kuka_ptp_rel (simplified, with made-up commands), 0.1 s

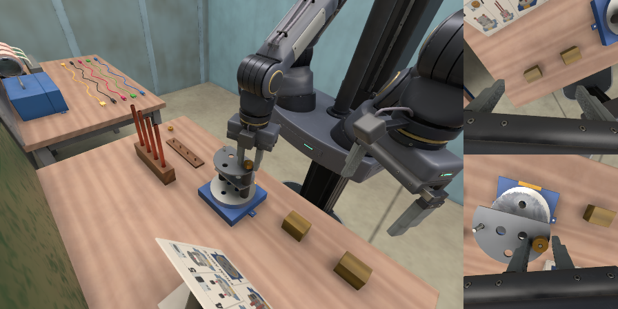R joints -67 63 -48 90 31 55 162, 425 73 181, -1 0 -100, -54 84 0, 33. L joints 22 5 12 112 -24 61 -19, 365 324 282, 0 0 -100, -34 -94 0, 110. Torso joints 501. Base. Camera 694 396 552, -43 -64 -64, -86 52 5

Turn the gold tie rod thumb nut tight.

R: PTP_REL {A1 1.50, A2 -1.40, A3 2.69, A4 0.15, A5 -3.09, A6 -0.97, A7 -9.76}
